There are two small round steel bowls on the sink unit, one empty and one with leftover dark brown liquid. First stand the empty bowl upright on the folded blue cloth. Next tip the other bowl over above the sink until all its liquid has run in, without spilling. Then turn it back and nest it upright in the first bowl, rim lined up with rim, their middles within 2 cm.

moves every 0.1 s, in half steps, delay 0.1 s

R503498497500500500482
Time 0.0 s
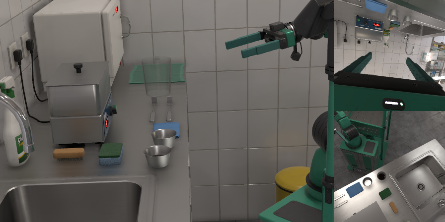C520 R548606671404517476524497403128e710593645

R500500497506500500500
R494504495514498499500
R484510491528496498500
R475518489545496497500
R464528484562492496500
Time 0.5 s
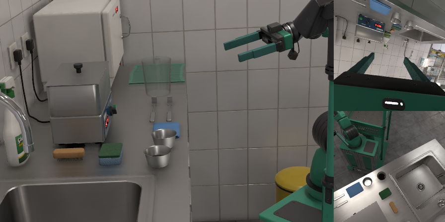C520 R544609670405523478526516405110e707588644

R454534480575488494500
R446540479579484493500
R446540476579482490500e414426512
R446540476577478489500
R448540475574476489500
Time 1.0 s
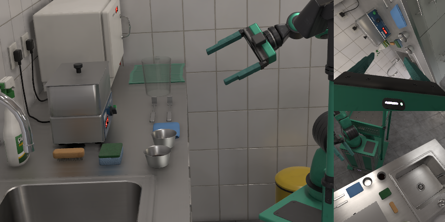C520 R530620665410541486541571443110e692573640

R445542478576472487500
R448542477574470486500
R446542476571466483500
R448544477570464482500
R448546480568462481500e378446501
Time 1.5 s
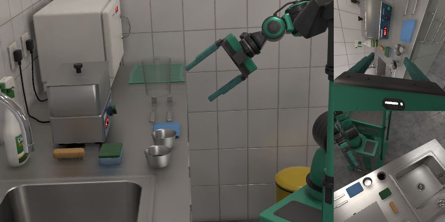C520 R515632660419559496558580513110e670560637

R451546480565460481500e378452498
R449548479565456478500e372456493
R454550483564456477500
R460550485560454475500
R465552488558450474500
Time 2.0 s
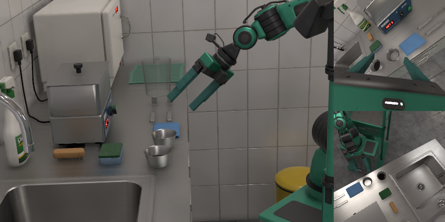C520 R502645655433574506551541575110e645551634

R474546493552452474500
R480538495545456476500
R490528496533466481500
R497518497522478487500
R500508500511488494500
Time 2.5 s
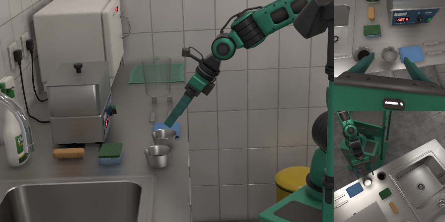C520 R498655655444582512524502597110e630549631

hold
hold
hold
hold
R503498494
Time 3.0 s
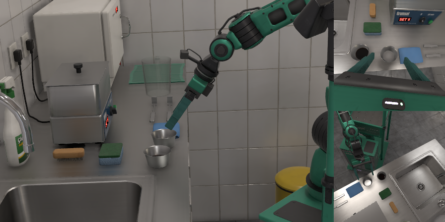C520 R497656655444582512522500597110e629549631

R504496493
hold
hold
hold
R496506499
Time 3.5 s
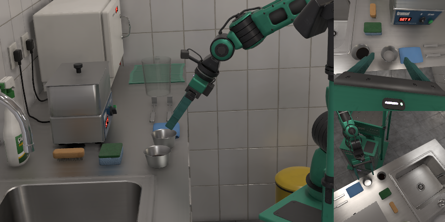C520 R498655655444582512522500597110e630549631

R489516501
R480530504
R475540504
R473542503
R478536504
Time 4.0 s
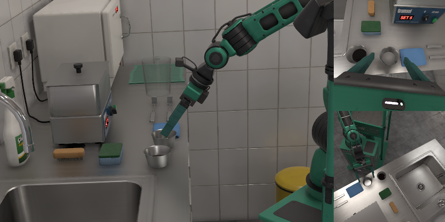C520 R492664656445582512522500597110e618548629

R486522504
R492514500
R497504497
R500500497
hold
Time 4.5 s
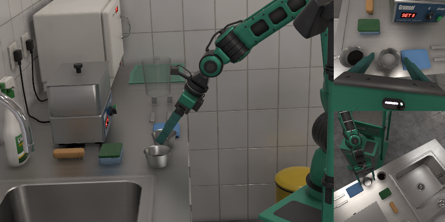C520 R490668657444582512522500597110e613549628

hold
R500498497500500500460
R500500497
hold
hold
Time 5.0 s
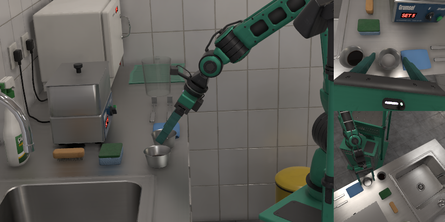C520 R489668657444582512522500597079e613549628

hold
hold
hold
R503490497
R501478499
